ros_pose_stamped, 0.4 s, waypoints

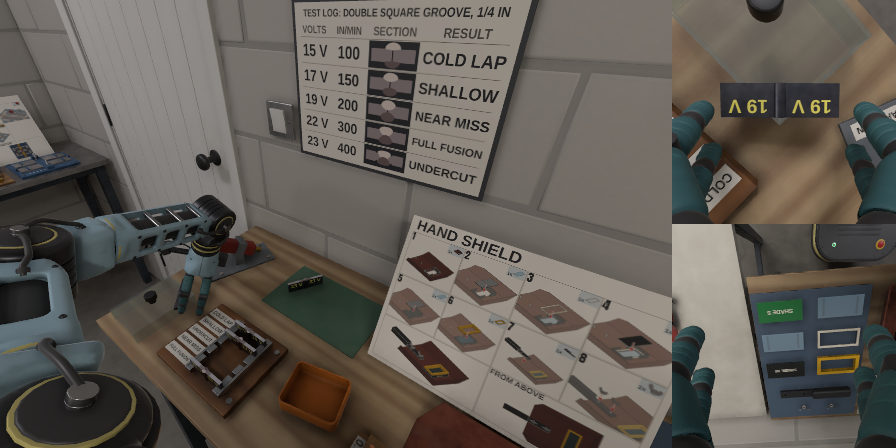R 275 -385 1116, 0 0 -100, 0 100 0, 112, tips 19 -66 131, 19 66 131, -19 66 131, -19 -66 131. L 330 666 867, -23 30 -92, 66 75 8, 102, tips 19 59 131, 19 -59 131, -19 -59 131, -19 59 131. Base. Head 40 33. Camera 120 58 1409, 64 54 -55, 64 -77 0
right_pose: {position: {x: 0.2751, y: -0.3854, z: 1.1158}, orientation: {x: 0.000, y: -1.000, z: 0.000, w: 0.001}}
right_gripper: {position: 0.1117}
right_thumb: {thumb_x: 0.0186, thumb_y: -0.0658, thumb_z: 0.1312}
right_index: {index_x: 0.0186, index_y: 0.0657, index_z: 0.1312}
right_middle: {middle_x: -0.0186, middle_y: 0.0657, middle_z: 0.1312}
right_ring: {ring_x: -0.0186, ring_y: -0.0657, ring_z: 0.1312}
left_pose: {position: {x: 0.3301, y: 0.6657, z: 0.8674}, orientation: {x: -0.340, y: -0.920, z: -0.105, w: 0.163}}
left_gripper: {position: 0.1016}
left_thumb: {thumb_x: 0.0186, thumb_y: 0.0588, thumb_z: 0.1313}
left_index: {index_x: 0.0186, index_y: -0.0590, index_z: 0.1310}
left_middle: {middle_x: -0.0186, middle_y: -0.0590, middle_z: 0.1310}
left_ring: {ring_x: -0.0186, ring_y: 0.0589, ring_z: 0.1309}
base: {forward: 0.0000, left: 0.0000, turn_left: 0.000}
head: {pan: 0.697, tilt: 0.576}

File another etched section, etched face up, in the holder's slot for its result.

right_pose: {position: {x: 0.2748, y: -0.3854, z: 1.1158}, orientation: {x: 0.000, y: -1.000, z: 0.000, w: 0.001}}
left_pose: {position: {x: 0.3298, y: 0.6654, z: 0.8590}, orientation: {x: -0.338, y: -0.916, z: -0.113, w: 0.183}}
left_thumb: {thumb_x: 0.0186, thumb_y: 0.0586, thumb_z: 0.1312}
left_index: {index_x: 0.0186, index_y: -0.0587, index_z: 0.1306}
left_middle: {middle_x: -0.0186, middle_y: -0.0588, middle_z: 0.1307}
left_ring: {ring_x: -0.0186, ring_y: 0.0590, ring_z: 0.1308}
